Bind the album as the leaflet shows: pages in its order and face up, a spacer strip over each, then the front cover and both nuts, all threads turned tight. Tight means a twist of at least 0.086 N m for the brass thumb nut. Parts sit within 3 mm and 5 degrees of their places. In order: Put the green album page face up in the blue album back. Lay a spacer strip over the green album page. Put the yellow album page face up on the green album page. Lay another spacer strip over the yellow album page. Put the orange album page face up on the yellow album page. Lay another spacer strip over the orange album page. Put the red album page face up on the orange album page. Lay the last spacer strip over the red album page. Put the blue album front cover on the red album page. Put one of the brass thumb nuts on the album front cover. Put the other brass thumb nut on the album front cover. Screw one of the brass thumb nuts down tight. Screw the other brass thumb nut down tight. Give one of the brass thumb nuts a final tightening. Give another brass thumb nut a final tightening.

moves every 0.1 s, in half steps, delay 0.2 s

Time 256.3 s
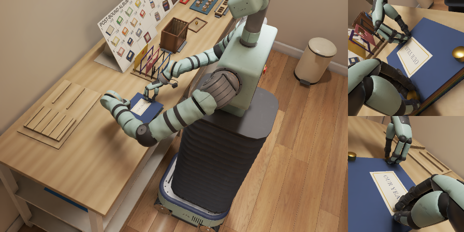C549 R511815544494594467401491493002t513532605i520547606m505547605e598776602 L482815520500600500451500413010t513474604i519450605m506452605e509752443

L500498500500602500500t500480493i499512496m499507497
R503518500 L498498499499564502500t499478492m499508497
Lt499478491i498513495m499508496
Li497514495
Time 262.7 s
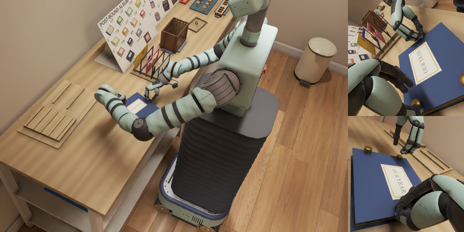C549 R512817544495594466401492493000t516536602i519544605m505541602e599776602 L476808521501600500458500409030t513482604i520440606m505440605e505747445

R459478488494502505500t498495503i501502501m501505503 L469494517
R451494485492502507500t498495502 L476494515
R466508489494500508500 L491494508
R488508496496500505500
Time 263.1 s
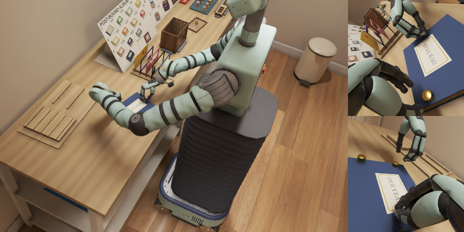C549 R505814542492593463401489494000t514535604i520545605m505544604e595776601 L469808524500600500457500409030t513482604i520440606m505440605e503746450

Rt500499500 L503496500
Rm500502501
hold
Rm500502500
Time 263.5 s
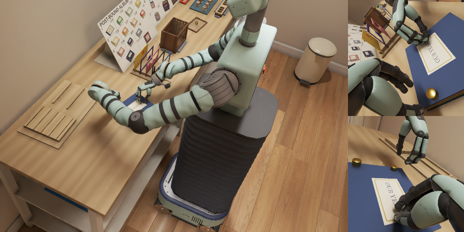C549 R502815541490592461401487494001t513532604i520546606m506546605e592775599 L468807525500600500457500410030t513482604i520440606m505440605e502745452

R502506501
R502510501m500503501
R502512501
R502514501
R502514501
